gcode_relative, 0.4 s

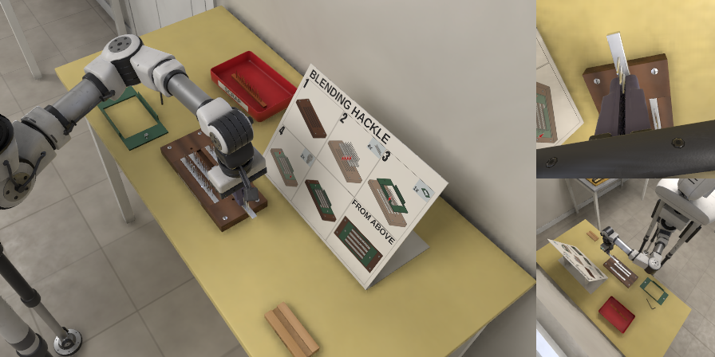R 642 -239 114, 8 4 -100, -100 1 -8, 3. Base. Camera 298 -818 1008, 37 51 -78, 81 -58 0

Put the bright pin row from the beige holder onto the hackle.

G91 G1 X17.8 Y83.3 Z-4.0 A0.4 B-1.3 C-0.1 S0.0
